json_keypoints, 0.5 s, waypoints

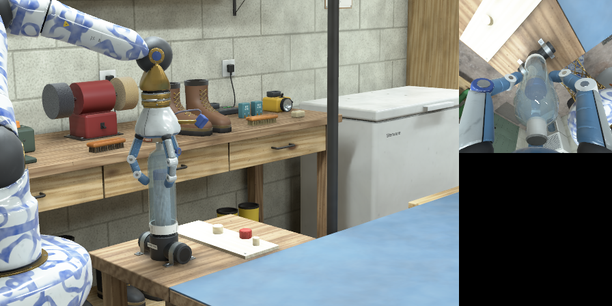R 462 104 169, 1 -1 -100, -94 -33 0, 49, tips 0 -33 146, 30 16 146, -26 16 145. Base. Camera -404 -1121 515, 64 74 -19, 76 -66 -2
{"arm": {"points": [461.0, 105.7, 289.0, 494.3, 116.0, 169.2, 429.6, 93.0, 168.9], "thumb": [0.0, -32.8, 145.5], "index": [30.1, 15.9, 145.8], "middle": [-25.6, 15.7, 145.2]}, "base": [0.0, 0.0, 0.000]}

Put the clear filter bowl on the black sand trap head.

{"arm": {"points": [461.0, 106.8, 289.8, 499.4, 106.5, 170.1, 424.3, 104.3, 169.6], "thumb": [0.0, -36.8, 145.6], "index": [33.5, 17.5, 146.4], "middle": [-28.7, 17.7, 145.5]}, "base": [0.1, 0.1, 0.000]}
